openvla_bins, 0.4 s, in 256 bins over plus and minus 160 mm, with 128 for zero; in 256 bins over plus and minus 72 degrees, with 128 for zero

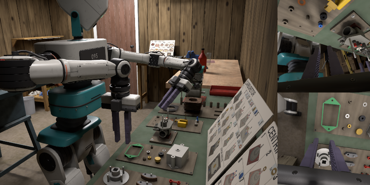R -58 167 811, 3 96 28, 93 8 -35, 30. L 117 68 1107, -62 78 -8, 41 24 -88, 21. Base. Camera 480, -3 -96 -28

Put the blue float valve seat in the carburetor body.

128 128 128 128 128 128 59 129 157 137 128 128 128 41 128 128 128
